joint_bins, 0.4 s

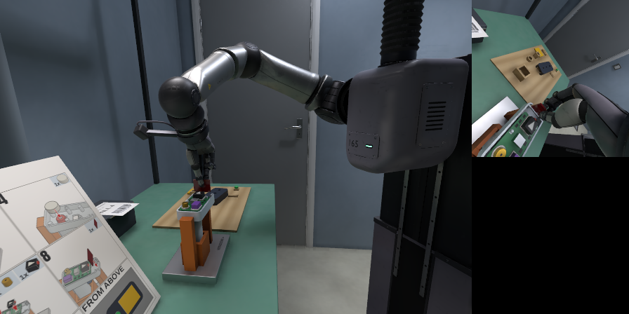R joints 120 17 52 88 118 100 -14, 465 -93 170, -3 7 -100, -39 -92 -5, 0, tips 13 34 104, 20 45 105, 6 45 104, -8 36 46. Torso joints 808. Base. Camera 499 407 329, -22 -95 -21, -97 23 -4

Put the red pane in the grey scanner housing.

127 128 127 128 127 127 128 0 128 128 128 128 128 128 127 129 128 128 128 128 128 128 128 128
